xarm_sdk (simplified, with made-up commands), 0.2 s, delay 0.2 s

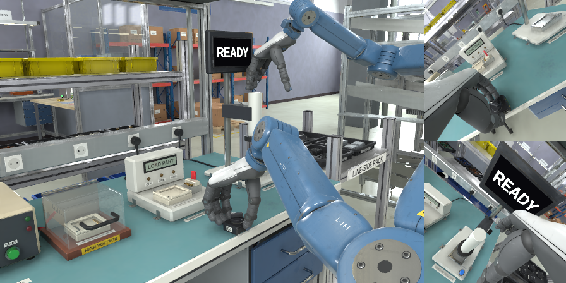R 784 -92 1251, 0 0 -100, 100 0 0, 136, tips 21 -15 175, 30 148 177, 6 149 178, -18 150 173, -40 147 146. L 613 329 931, 2 0 -100, -100 5 -2, 44, tips 22 -34 176, 30 -99 178, 6 -100 178, -18 -95 173, -39 -98 155. Camera 87 1027 1340, 64 -74 -22, -76 -65 -2
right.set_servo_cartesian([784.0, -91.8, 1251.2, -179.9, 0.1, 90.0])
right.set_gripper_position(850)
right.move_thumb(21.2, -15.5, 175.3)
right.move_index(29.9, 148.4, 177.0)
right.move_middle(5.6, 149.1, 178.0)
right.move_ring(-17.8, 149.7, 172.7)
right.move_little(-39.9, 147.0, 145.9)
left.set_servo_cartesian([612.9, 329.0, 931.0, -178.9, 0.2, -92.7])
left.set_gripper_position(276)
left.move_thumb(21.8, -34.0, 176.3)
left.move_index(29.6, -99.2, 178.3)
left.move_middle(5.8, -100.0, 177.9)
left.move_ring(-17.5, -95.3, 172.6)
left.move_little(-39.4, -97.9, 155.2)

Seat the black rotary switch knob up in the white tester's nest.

right.set_servo_cartesian([784.2, -91.7, 1251.1, -179.9, 0.1, 90.0])
left.set_servo_cartesian([616.6, 329.0, 945.1, -178.8, 0.3, -92.7])
left.set_gripper_position(184)
left.move_thumb(22.7, -50.8, 172.3)
left.move_index(29.6, -88.2, 175.3)
left.move_middle(5.7, -92.8, 176.0)
left.move_ring(-17.5, -93.3, 172.6)
left.move_little(-38.6, -95.5, 155.2)
